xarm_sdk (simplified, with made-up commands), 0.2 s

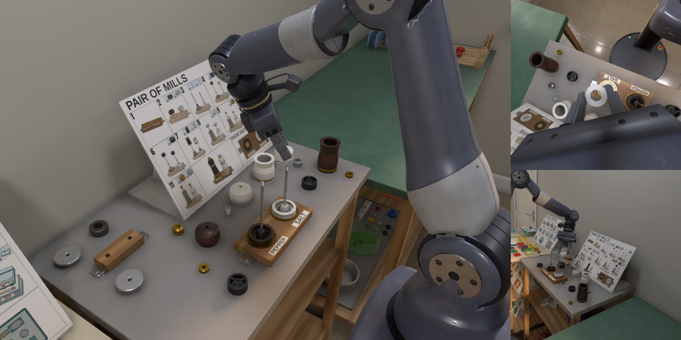R 448 -159 183, -35 -30 -89, -64 77 0, 38. Base. Camera 95 489 648, 45 -68 -58, -83 -55 1
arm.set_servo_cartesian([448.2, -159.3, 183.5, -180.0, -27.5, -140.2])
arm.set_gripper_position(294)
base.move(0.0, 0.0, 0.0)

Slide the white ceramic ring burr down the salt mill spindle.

arm.set_servo_cartesian([432.6, -146.0, 159.6, -180.1, -27.5, -140.1])
arm.set_gripper_position(217)
base.move(-0.2, 0.0, 0.0)
